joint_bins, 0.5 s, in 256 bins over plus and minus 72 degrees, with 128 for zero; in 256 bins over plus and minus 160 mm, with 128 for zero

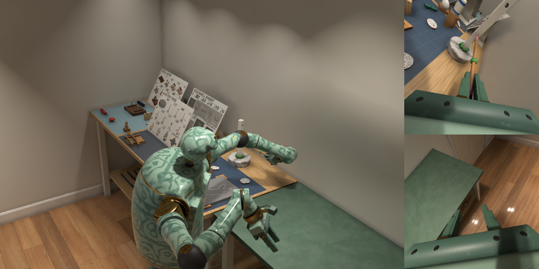R joints 122 64 -83 132 113 -108 104, 486 -254 312, 61 -1 -79, -2 -100 -1, 46. L joints 102 67 -118 58 96 -128 23, 369 750 136, -58 69 -42, 48 72 50, 9. Torso joints 249. Base. Camera 529 -1589 1368, -20 88 -43, 97 23 0

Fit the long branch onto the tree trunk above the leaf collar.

128 128 128 128 128 128 128 106 128 130 128 129 126 129 127 0 128 128 128 128
